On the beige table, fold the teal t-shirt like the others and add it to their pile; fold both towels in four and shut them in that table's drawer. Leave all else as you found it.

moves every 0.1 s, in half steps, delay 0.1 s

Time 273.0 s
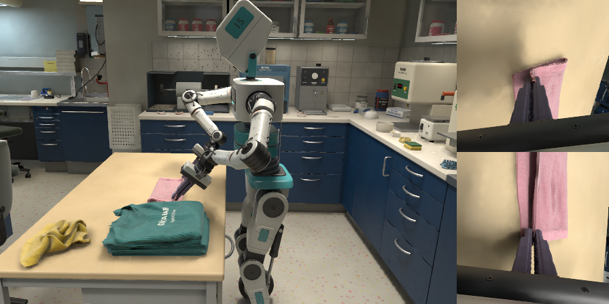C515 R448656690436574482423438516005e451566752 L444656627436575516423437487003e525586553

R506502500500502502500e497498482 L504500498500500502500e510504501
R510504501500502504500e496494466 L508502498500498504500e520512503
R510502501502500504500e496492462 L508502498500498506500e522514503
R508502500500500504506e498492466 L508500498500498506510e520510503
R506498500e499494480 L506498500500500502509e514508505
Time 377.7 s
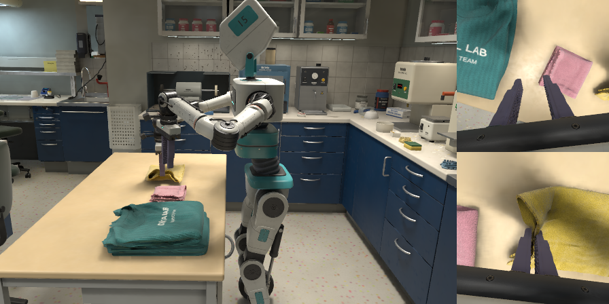C515 R422650689500600508492492599007e455579751 L442613608495600508447491584040e499570556

R497458547482502500500
R497468547484502499500
R497476546487500498500
R499480543489500498500
R499484543487500498500
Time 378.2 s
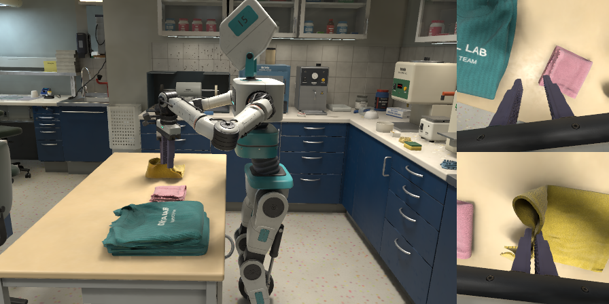C515 R421639701500600492493508599007e459577771 L442613608495600508447491584040e499570556

R499488543487502498500
R498494541489502498500
R497496525494500499500
R500500508498500498500
hold
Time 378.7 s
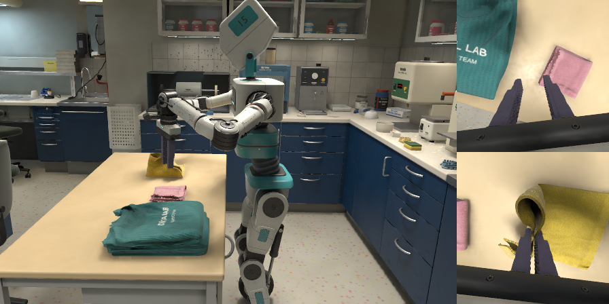C515 R421636712501598483494517598007e465576783 L442613608495600508447491584040e499570556

hold
hold
hold
hold
hold
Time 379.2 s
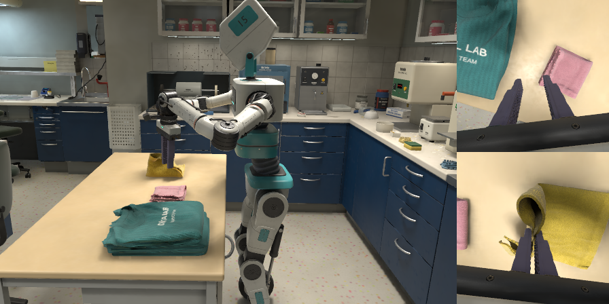C515 R421636712502598483494517598007e465576783 L442613608495600508447491584040e499570556

hold
hold
hold
R498500519489490498500
R495502538481482498500
R495506546477480497500
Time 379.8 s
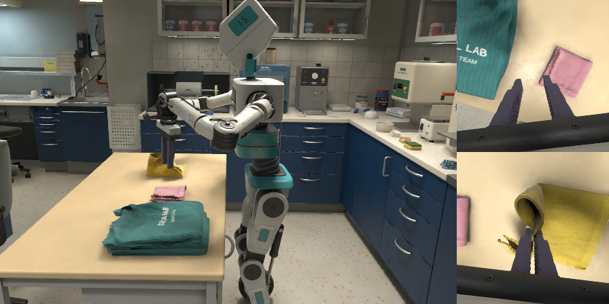C515 R420637714503598478490522597007e466576785 L442613608495600508447491584040e499570556

R496508542479480496500
R495508538479480496500
R495510538479480496500
R497514537479482496500
R497514535480486494500
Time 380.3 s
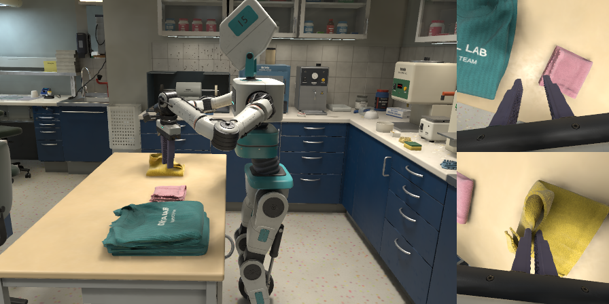C515 R419639726512591460474542587006e473578793 L442613608495600508447491584040e499570556

R499518533480488492500
R498522531480488494500
R498526529480488494500
R497526525482488493500
R497518515491492496500
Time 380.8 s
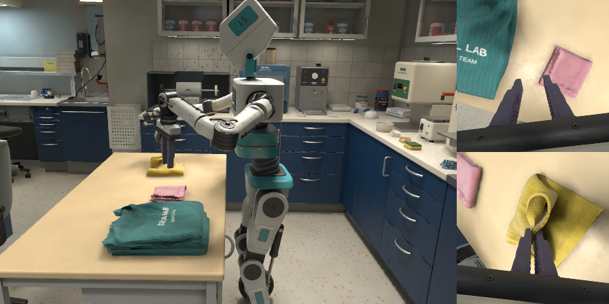C515 R419645734524581446468559574006e475582793 L442613608495600508447491584040e499570556

R499506504498496498500
hold
hold
hold
hold
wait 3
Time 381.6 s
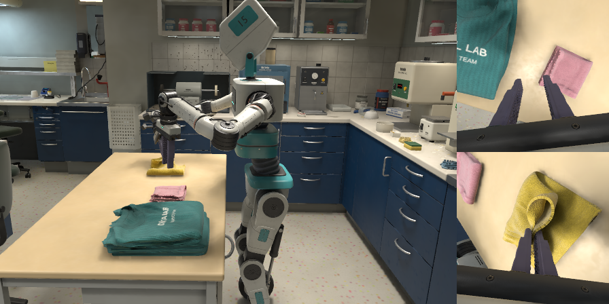C515 R418646736526579444467561571006e473583790 L442613608495600508447491584040e499570556

R502508508494514499500
R503518514487530497500
R503522516487536495500
R502518512487534497500
R502518510487530498500
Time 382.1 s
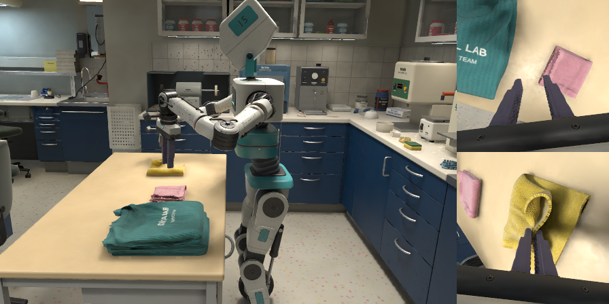C515 R419650738515574434483568572006e480586796 L442613608495600508447491584040e499570556

R502516508489526498500
R502516508491524498500
R501514506492520500500
R503508504494512499500
hold
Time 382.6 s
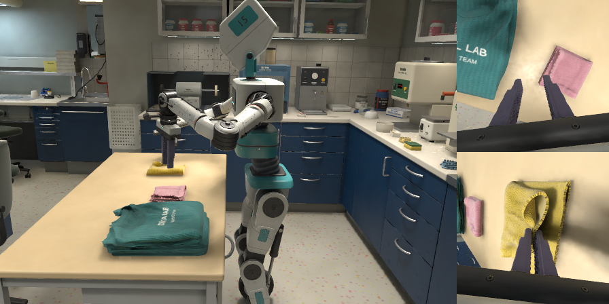C515 R419654740500567426499574567006e490588802 L442613608495600508447491584040e499570556

R500502500
hold
hold
R500498502502500500507
R500494502502502500519
R501494504502502500500
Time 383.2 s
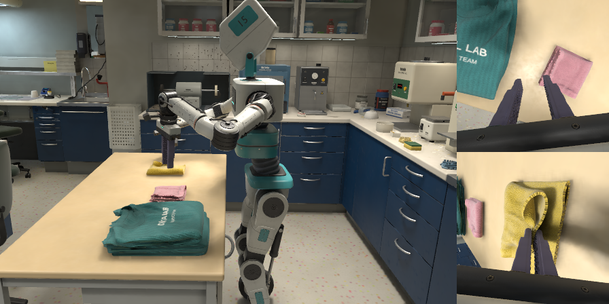C515 R419654740500568426500574568006e491588803 L442613608495600508447491584040e499570556

R501494504502500500517
R501494504504500499500
R501496504504500499504
R499496504504500499500
R499494506506500501500
